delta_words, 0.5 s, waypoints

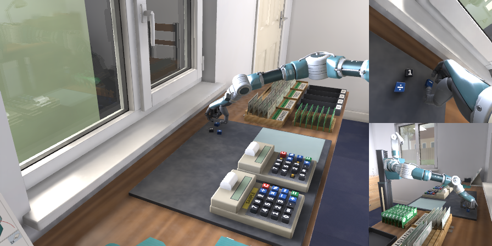R 140 635 1381, 0 100 -1, -85 0 52, 18, tips 17 24 107, 17 70 108, 6 44 74, -10 40 66, -21 39 59. Base. Camera 1413, -1 42 91, 100 1 0

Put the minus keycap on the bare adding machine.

R down 7 tipaway 0 close 3t500503500i500497500m500500500r500500500l500500500 B500500500
